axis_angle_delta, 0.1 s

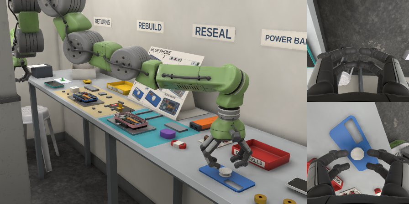R 345 -681 32, 1 0 -100, -86 52 0, 40, tips 18 -28 131, 18 28 131, -18 28 130, -18 -28 131. L 140 664 56, 0 0 -100, -100 -2 0, 4, tips 19 10 130, 18 -10 130, -18 -10 130, -18 10 130. Base. Camera -340 -1272 485, 56 78 -28, 81 -59 0

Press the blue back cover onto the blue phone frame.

right position: 0.0 0.0 -0.5; thumb: 0.0 0.0 0.1; index: 0.0 0.0 0.0; middle: 0.0 0.0 0.0; ring: 0.0 0.0 0.0
left position: 0.0 0.0 0.0; rotation: -0.81 -0.07 -0.58 0.1; gripper: 0.4; thumb: 0.0 0.0 0.0; index: 0.0 0.0 0.0; middle: 0.0 0.0 0.0; ring: 0.0 -0.1 0.0
base: 0.0 0.0 0.0
